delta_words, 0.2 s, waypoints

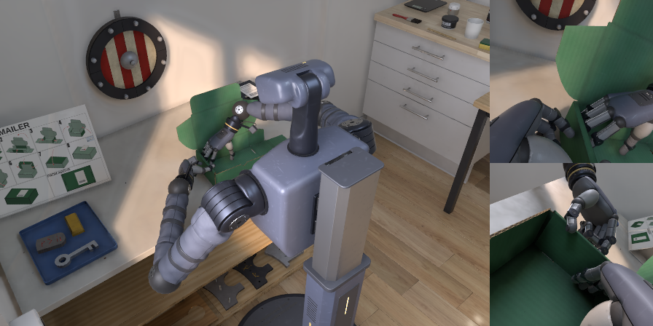R -133 1123 1372, -8 100 -5, -80 -9 -60, 96, tips 15 -8 122, 21 105 124, 4 105 126, -12 107 121, -28 105 102. L -188 1082 1291, 63 51 59, 65 8 -76, 31, tips 45 -14 121, 16 -76 125, 6 -44 74, -10 -40 66, -21 -39 60. Base. Camera 1143, -2 64 77, 100 3 0

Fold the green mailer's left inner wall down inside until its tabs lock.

R left 7 down 4 near 4 tipnear 2 tipleft 1 close 1t504500501i500500500m500529487r500500500l500500501 L right 18 down 24 away 3 cw 4 tipleft 2 open 16t453513498i504494502m500500499r500500500l500500500 B500500500
